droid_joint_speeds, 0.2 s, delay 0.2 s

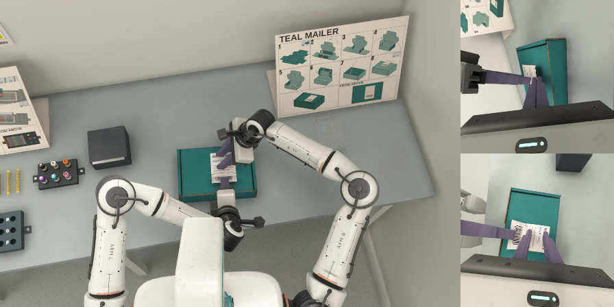R joints 113 28 -113 84 -50 64 -46, 515 -47 102, -1 42 -91, 100 1 -1, 31. L joints 116 -4 -107 117 -118 88 35, 443 -53 101, 77 1 -64, -64 -1 -77, 0. Torso joints 296. Base. Camera -2 -46 1427, 38 -2 -93, -6 -100 0

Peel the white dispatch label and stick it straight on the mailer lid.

[0.00, 0.01, 0.00, 0.02, -0.01, -0.01, 0.00, 0.79, 0.00, 0.00, 0.00, -0.01, 0.00, 0.00, 0.00, 0.91, 0.000, 0.000, 0.000, 0.00]
